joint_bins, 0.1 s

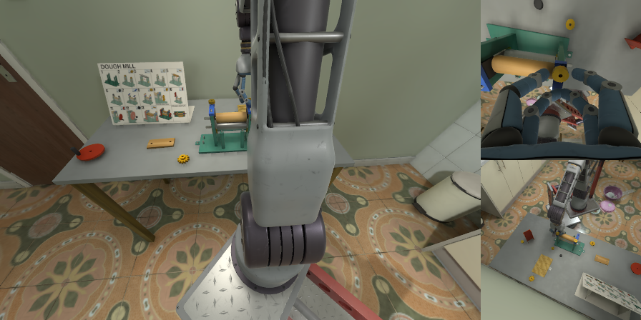R joints 47 17 101 -2 71 80, 626 -352 192, -13 10 -99, -59 -81 0, 34, tips 19 -25 147, 18 25 146, -18 4 145, -18 -5 145. Torso joints 308. Base. Head -51 47. Camera 291 128 480, 43 -53 -73, -78 -62 0

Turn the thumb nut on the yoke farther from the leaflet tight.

126 126 130 121 123 89 67 128 128 128 128 128 128 128 128 128 128 128 128 128 128 128 128 128 128
